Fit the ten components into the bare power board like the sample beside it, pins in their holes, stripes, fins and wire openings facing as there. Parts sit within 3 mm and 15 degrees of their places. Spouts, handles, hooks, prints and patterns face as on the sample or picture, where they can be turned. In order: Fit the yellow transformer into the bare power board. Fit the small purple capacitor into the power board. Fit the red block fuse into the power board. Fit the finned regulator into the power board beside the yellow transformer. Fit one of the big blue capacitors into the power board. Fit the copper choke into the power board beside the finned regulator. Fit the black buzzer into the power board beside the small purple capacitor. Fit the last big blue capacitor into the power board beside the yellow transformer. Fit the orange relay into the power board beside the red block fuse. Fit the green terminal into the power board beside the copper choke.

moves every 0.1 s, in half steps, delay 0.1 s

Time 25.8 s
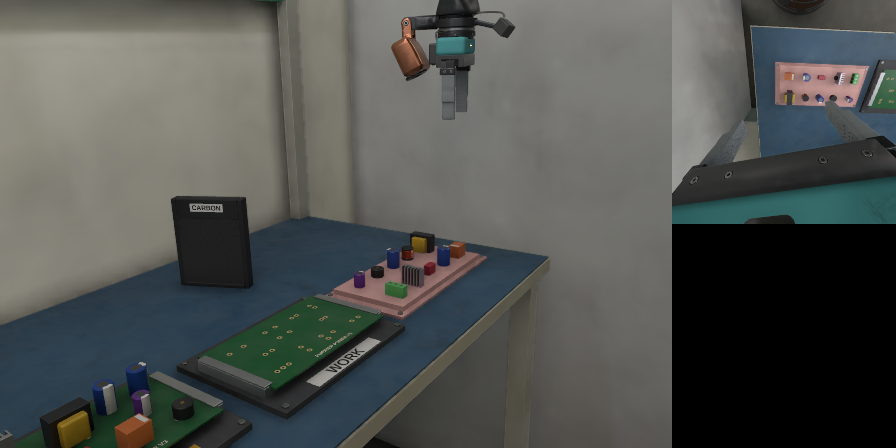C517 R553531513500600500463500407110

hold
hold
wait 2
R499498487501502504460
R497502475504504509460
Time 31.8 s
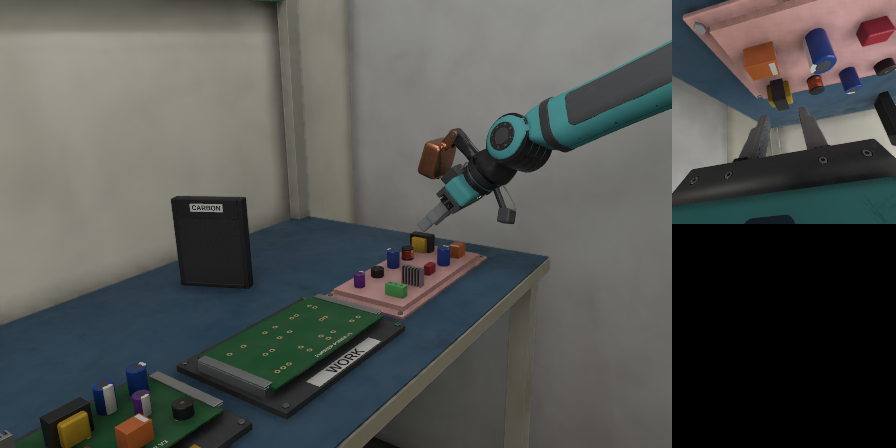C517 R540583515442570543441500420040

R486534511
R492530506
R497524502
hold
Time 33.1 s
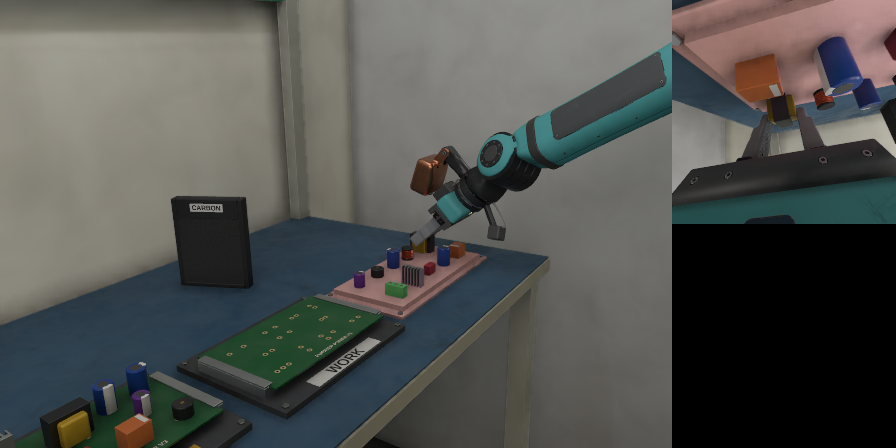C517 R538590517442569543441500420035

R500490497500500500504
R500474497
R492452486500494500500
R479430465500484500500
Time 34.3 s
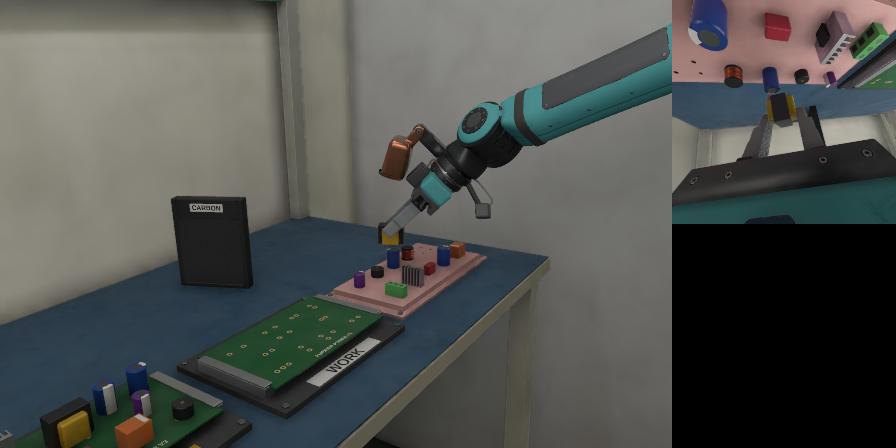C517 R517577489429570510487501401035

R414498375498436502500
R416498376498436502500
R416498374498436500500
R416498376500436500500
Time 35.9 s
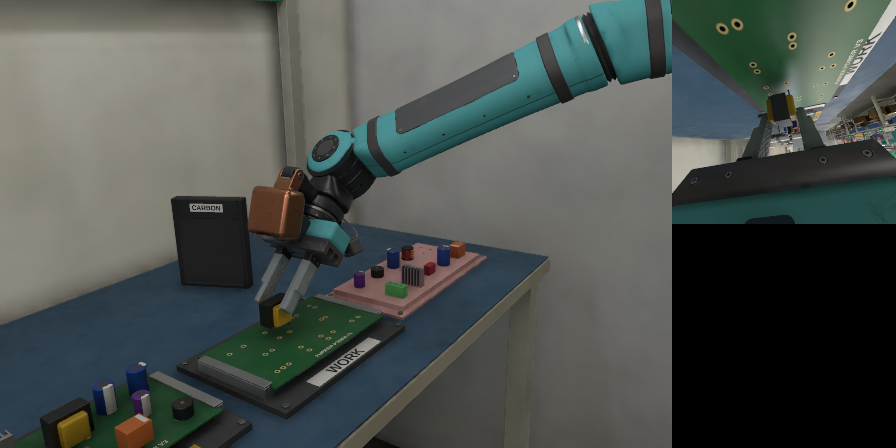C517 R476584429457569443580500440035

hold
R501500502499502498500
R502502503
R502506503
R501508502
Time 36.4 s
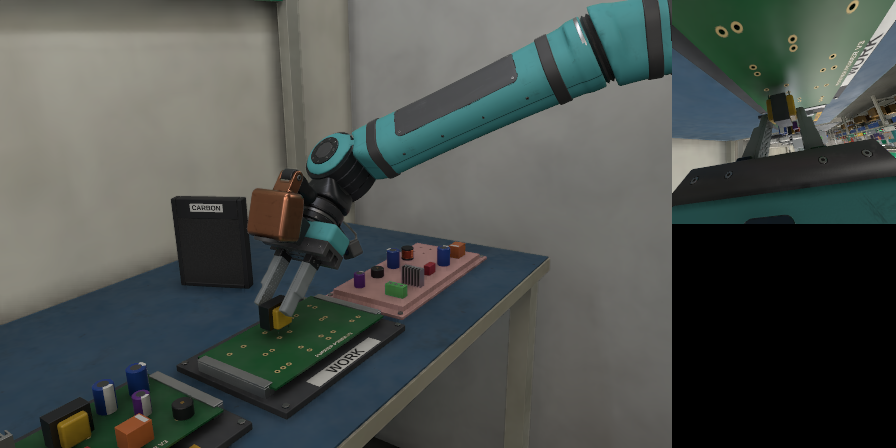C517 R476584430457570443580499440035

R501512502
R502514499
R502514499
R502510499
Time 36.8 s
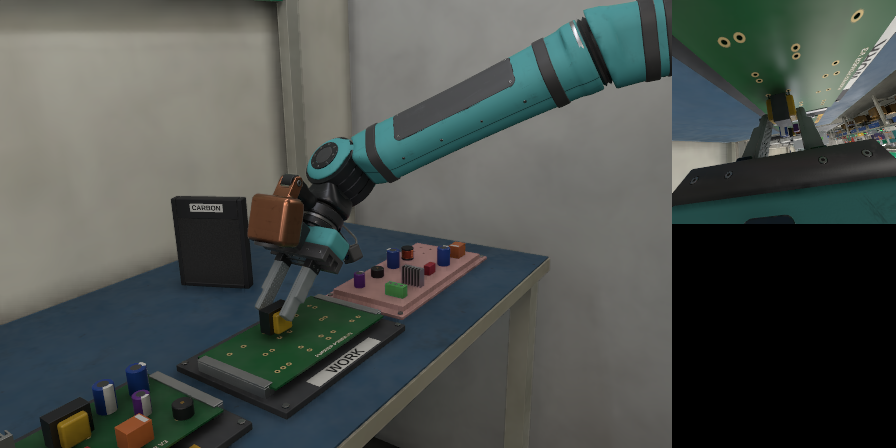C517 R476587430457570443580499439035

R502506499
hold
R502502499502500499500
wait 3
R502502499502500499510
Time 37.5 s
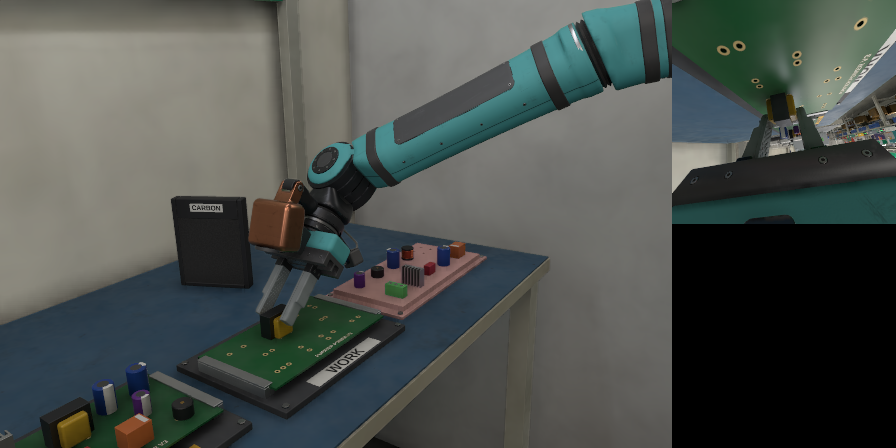C517 R476587430457569443580500439035

R502502499502500499504
R503496500
R504480502
R512462513500504500500
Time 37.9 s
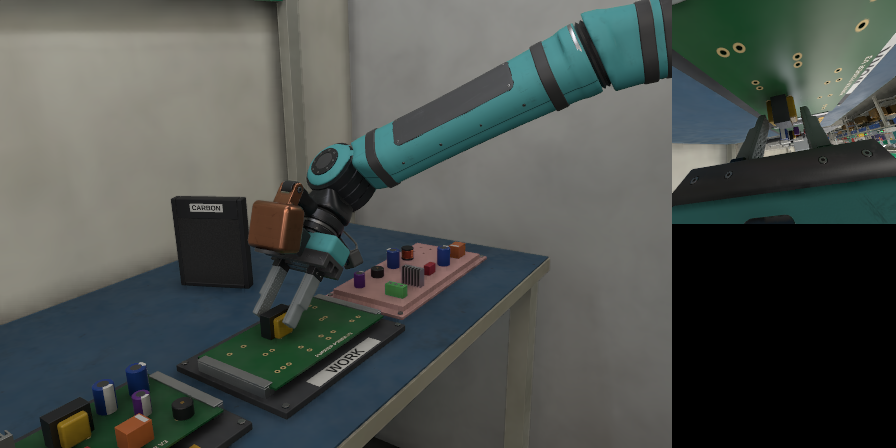C517 R476588430457570443580500439045

R527448535500512500500
R546446560500520500500
R566456583500528500500
R576474596500532500500
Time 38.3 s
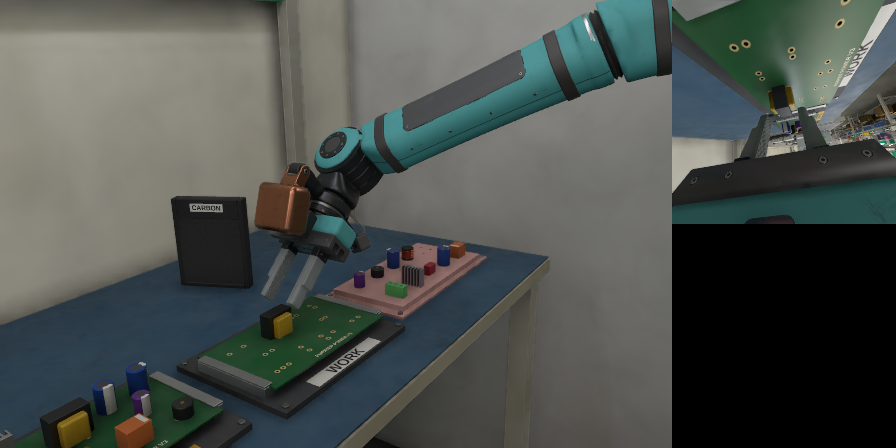C517 R481580436453570446575499434039

R580486603500534500500
R581494606501534501500
R583498608501534501500
R583500607502534501500
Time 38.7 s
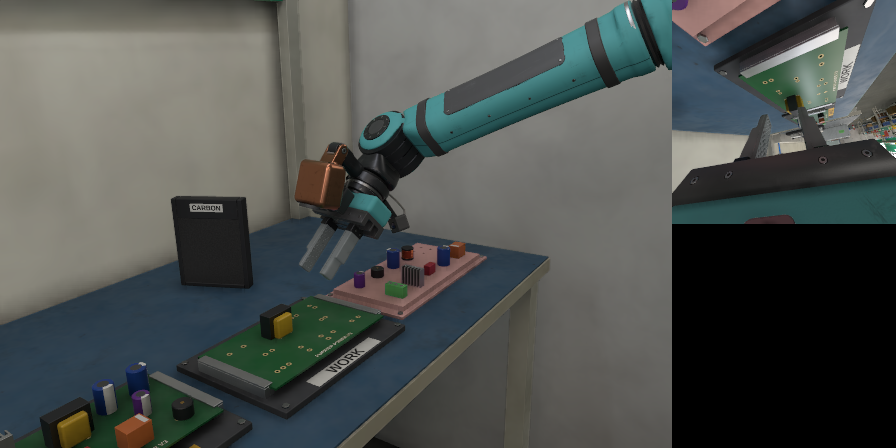C517 R493578452444570455562500421039

R580502603500534500500
R572508593500532500500
R561516580503528499500
R547522560503520499500
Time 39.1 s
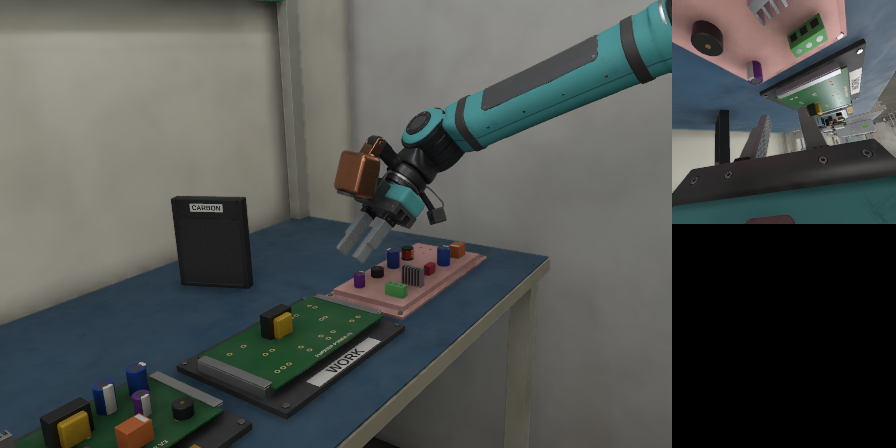C517 R506579469436569466546499411039

R529524537503512499500
R516520518
hold
R504504500500502500500
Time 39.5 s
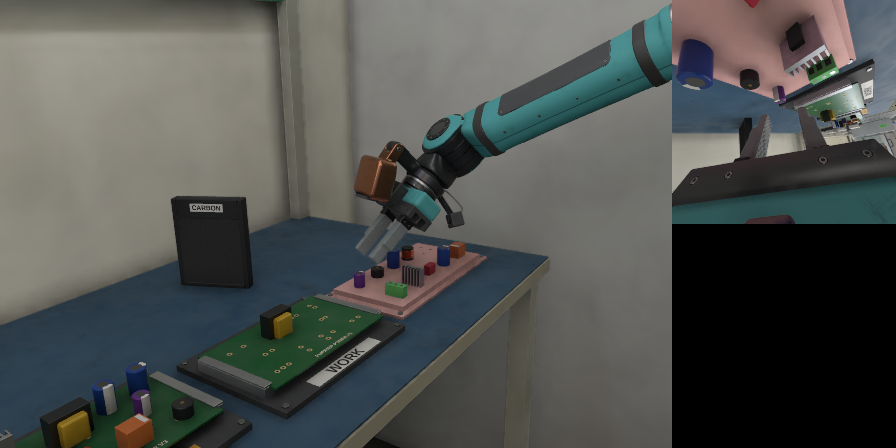C517 R510583475434570471540500408039

hold
hold
hold
R494500498
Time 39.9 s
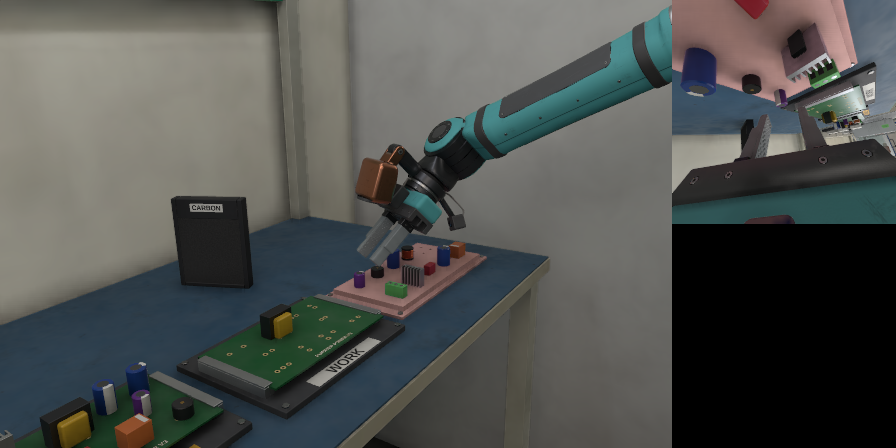C517 R511583475434569472539500408039

R489506495
R482514492
R478520491
R478526491
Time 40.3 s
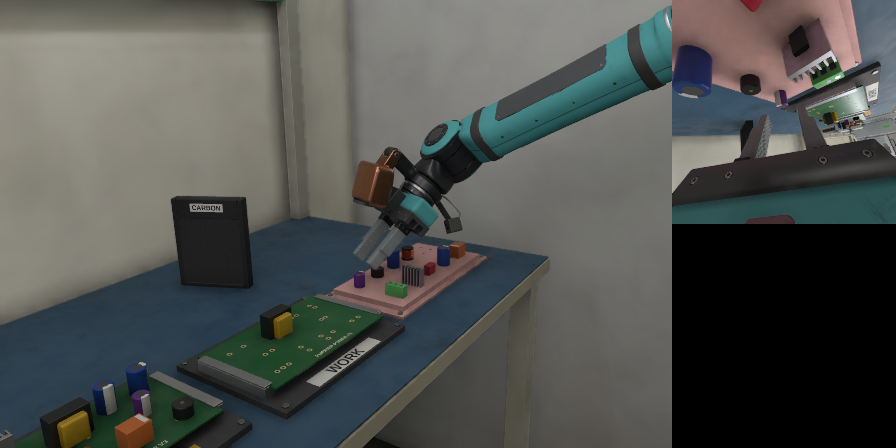C517 R508585475434570472539500408039

R482528492
R490526493
R497520497
R501510498
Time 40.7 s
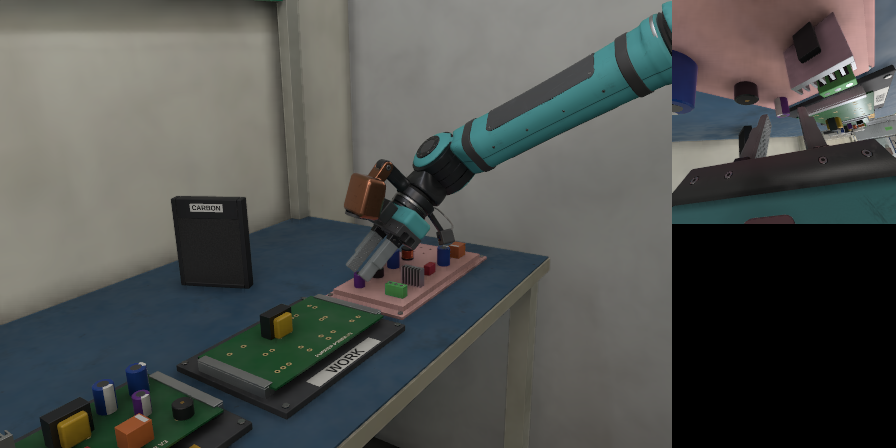C517 R506590474434570472539500408039

hold
hold
hold
R501496498500500500493
hold
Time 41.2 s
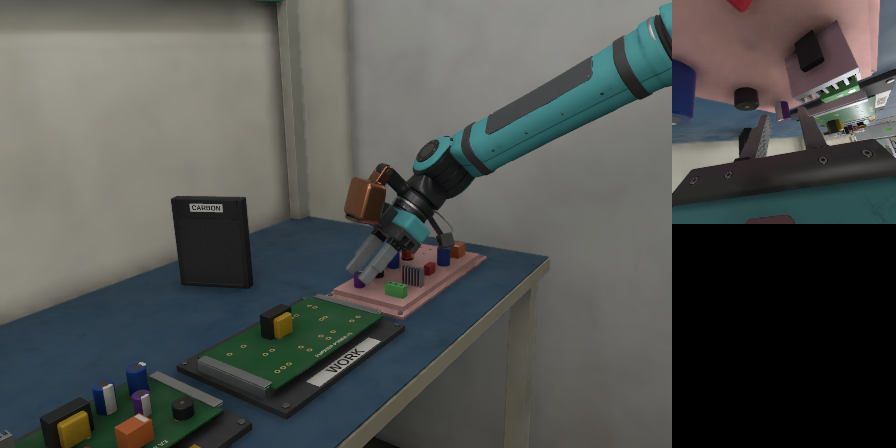C517 R506591474434570472539500408035

R501498498500500500493
R501498498500500500493
R501498498500500500493
R503498499500500500493
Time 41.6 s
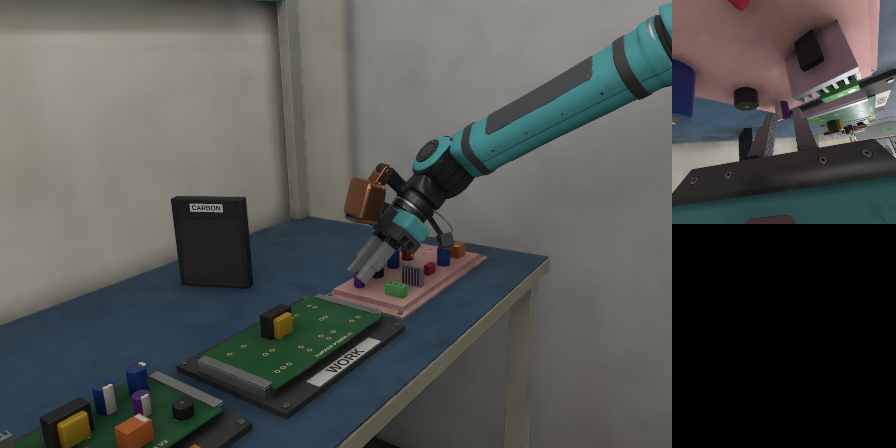C517 R506591474434570472539500408021

R503496499502500501493
R503498499502500501493
hold
R501498498500500500493
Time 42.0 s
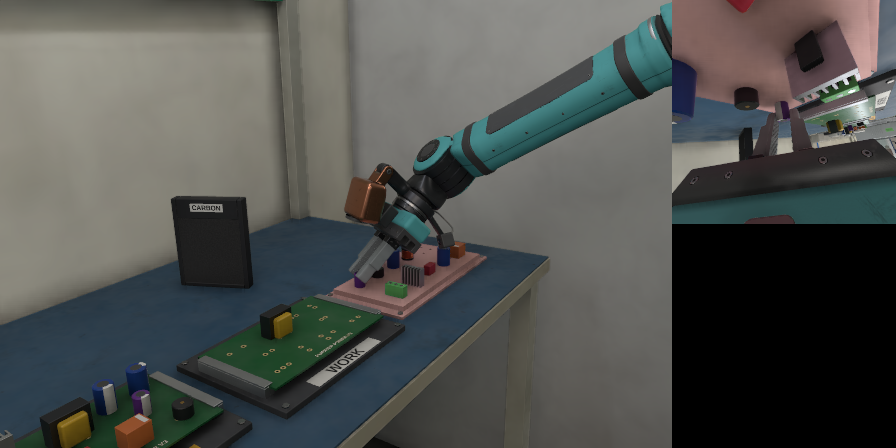C517 R506591474434570472539501408017

R501490498500500500504
R501476498
R498460490500512500500
R491448476500530500500
R483450463500552500500
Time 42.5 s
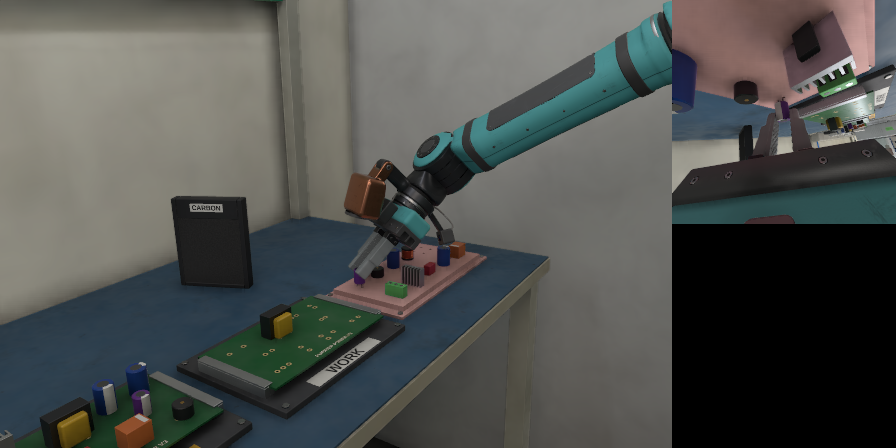C517 R506587473433570474537500407017

R479460452500568500500
R479472450502572501500
R482482452502566502500
R483488459502558502500
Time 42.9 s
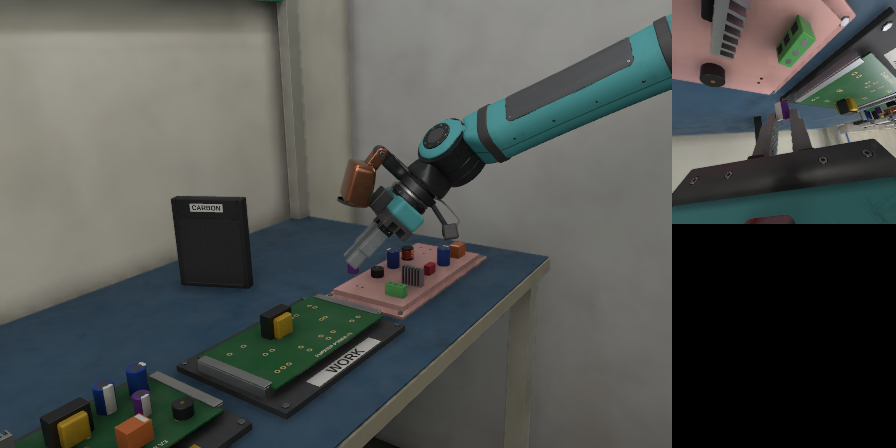C517 R502582466429570498502500400017

R487492464500548502500
R487494469500542502500
R489494473500538502500
R490496474500536502500
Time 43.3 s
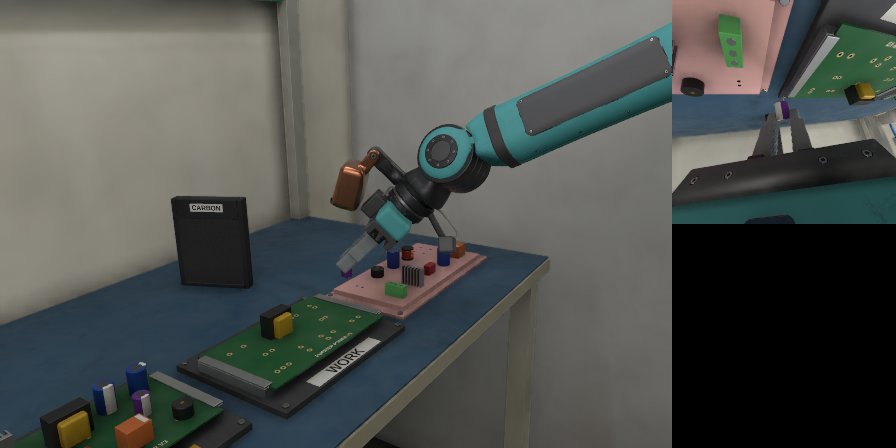C517 R500581461431570518475500403017

R491496476501534502500
R491496473500536500500
R490498474500536500500
R490498472500542500500
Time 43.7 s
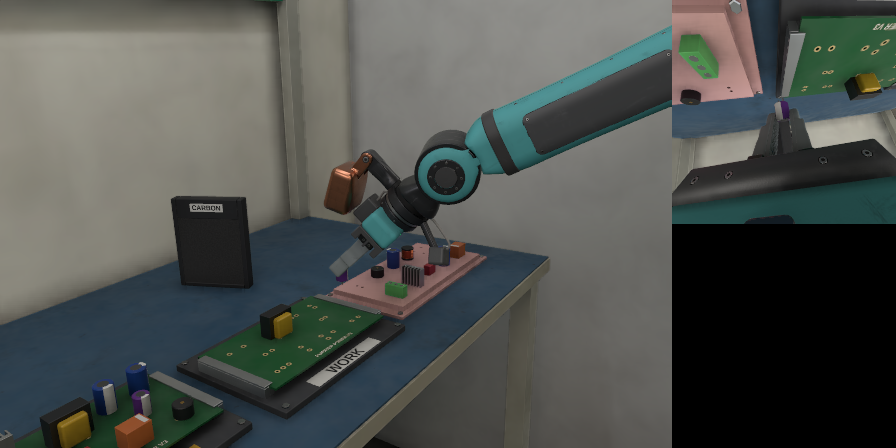C517 R498581457435570531457500410017

R487498471501548502500
R487498466501552502500
R482500459501562502500
R483502452501570502500
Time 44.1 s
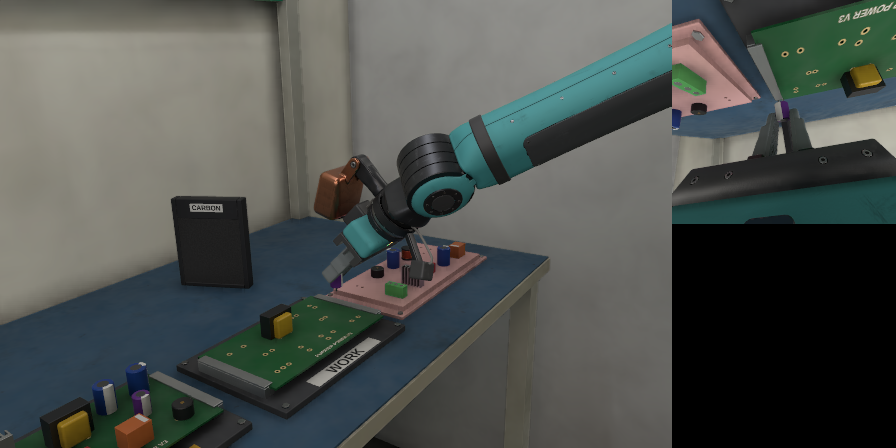C517 R496581451446570547435500424017

R482508451501570501500
R485510457501562501500
R489514467502546501500
R494516478500530500500
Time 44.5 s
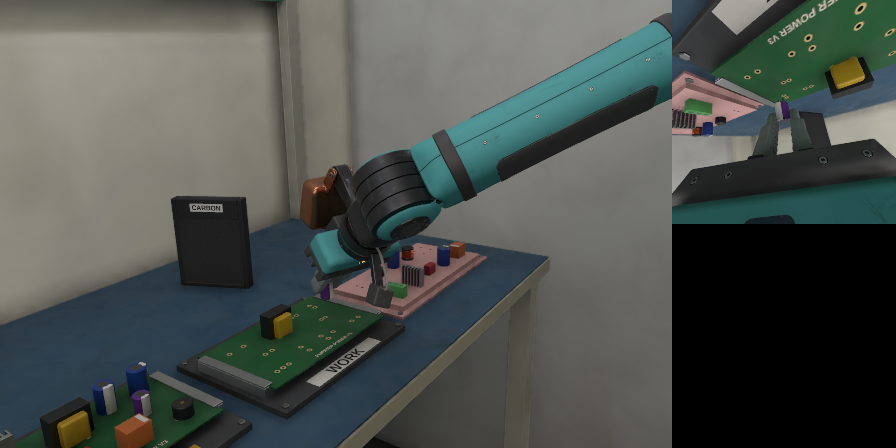C517 R493583444466569563412500452017

R498512490
R502508496
hold
hold
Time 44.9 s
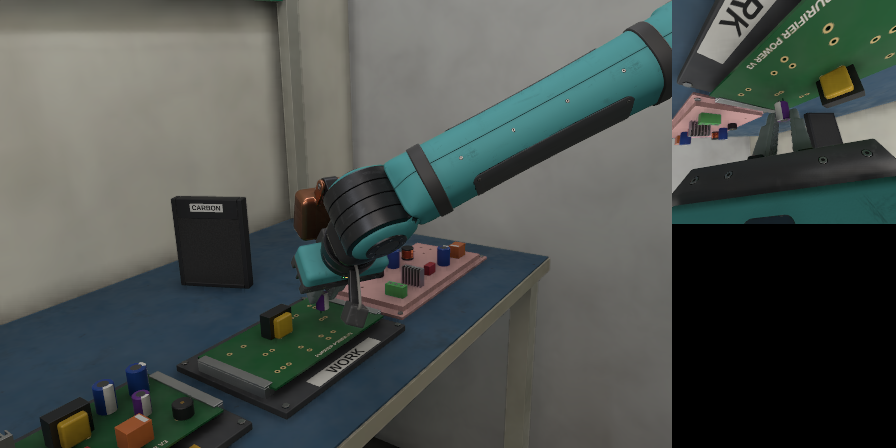C517 R492585442472569566408500461017

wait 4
R503498503
hold
hold
hold
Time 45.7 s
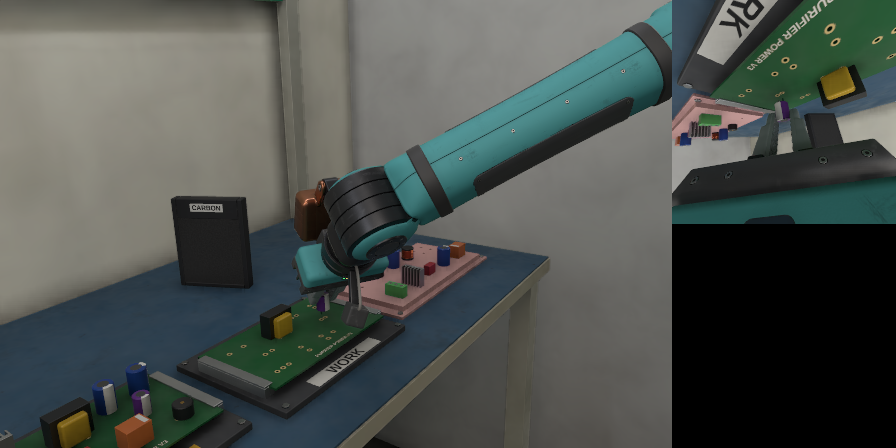C517 R492585442472569566408500461017

hold
R503500499
R501506498
R501512498
R501516498
R502516501
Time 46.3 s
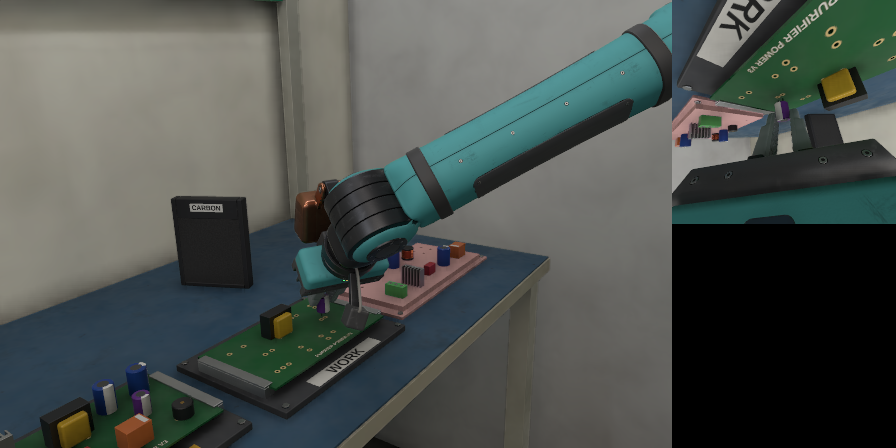C517 R492587442472569566408500461017

R502514501
hold
R502504501
hold
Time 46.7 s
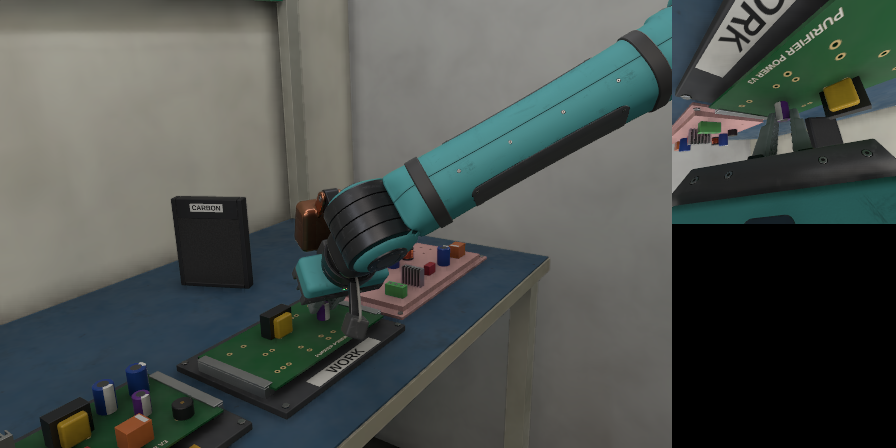C517 R492589442472569566408500461017

hold
R502502501498502499511
hold
hold
hold
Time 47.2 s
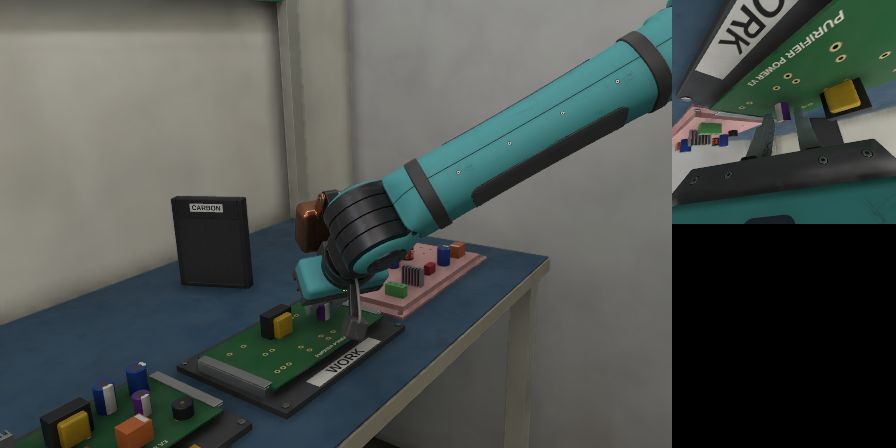C517 R492589442472570566408500461028

R504488502
R502474501
R508448506499498502500
R517420511500494500500
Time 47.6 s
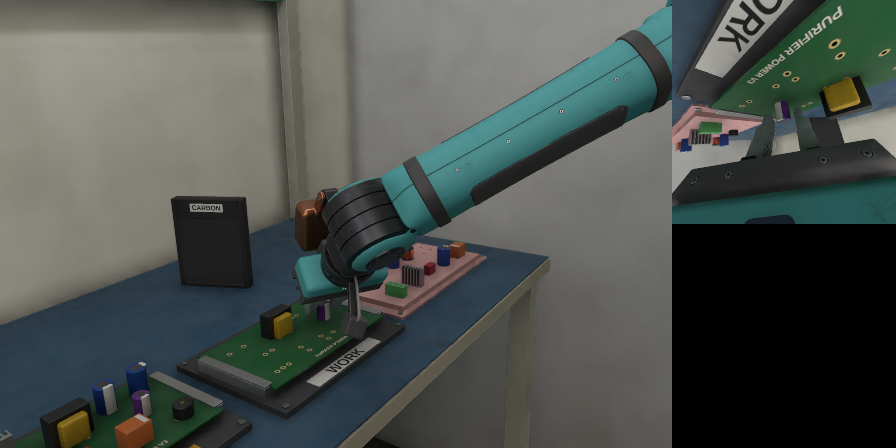C517 R492587442472570566408500461028

R540414530500488500500
R566428554500480500500
R589458575500474500500
R604478588500468500500
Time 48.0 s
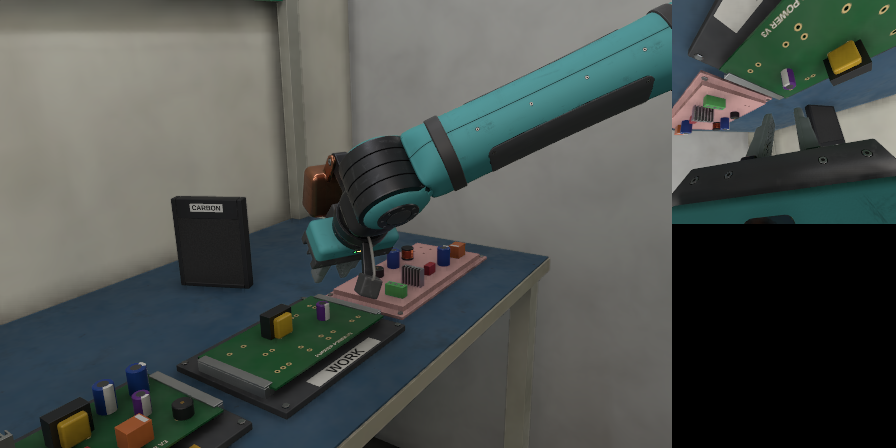C517 R499576448468570564411500455028

R610492592500466500500
R611496591500466500500
R610498592500466500500
R610496590500468500500
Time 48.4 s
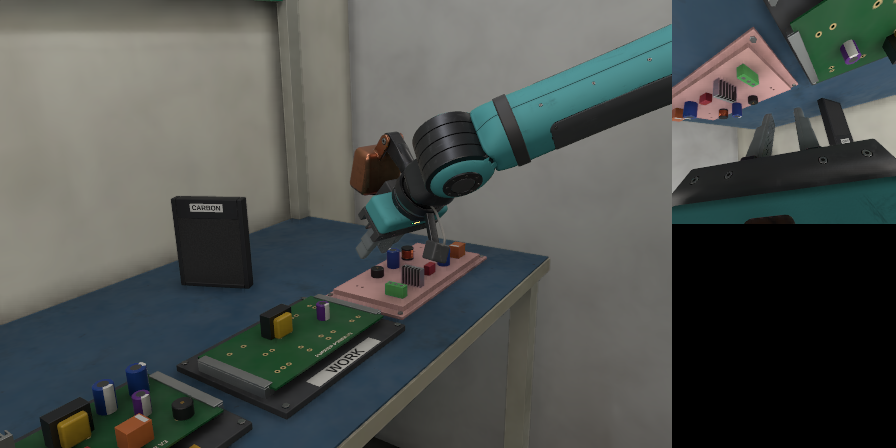C517 R516574462457570556421500439028

R607498587500468500500
R600504581501470501500
R589512572501474501500
R569532559501480501500
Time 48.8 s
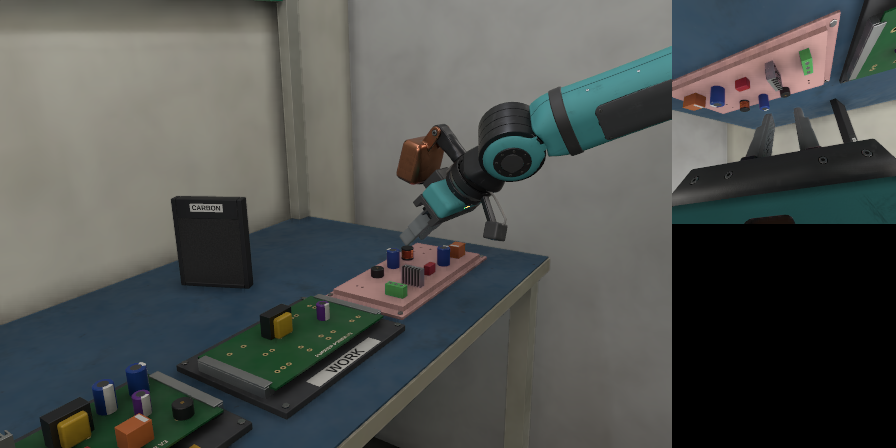C517 R532575476447570547433500426028

R552550542502486499500
R532554526502490499500
R517544512
R508526504
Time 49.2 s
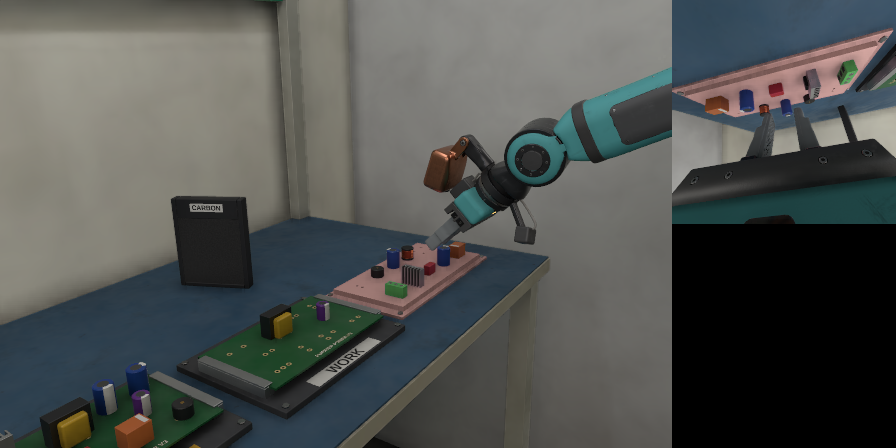C517 R540582483443570543439500420028

hold
hold
hold
hold
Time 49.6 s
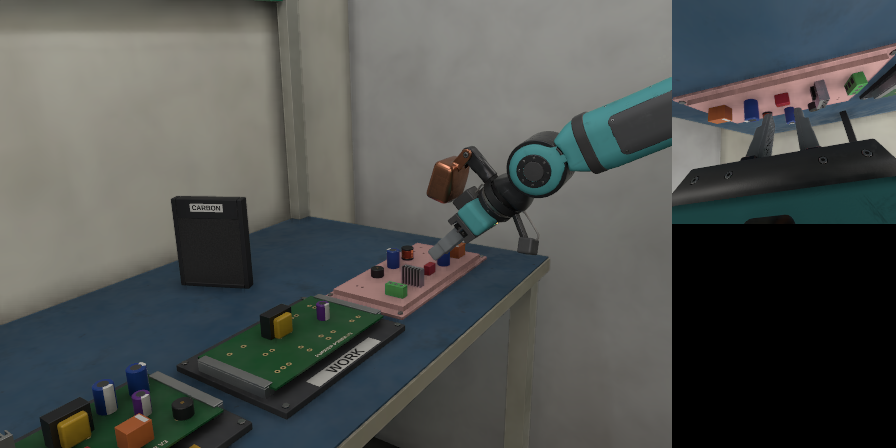C517 R541585483443570543440500420028

hold
hold
R500498497
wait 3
R497500502
R492504506
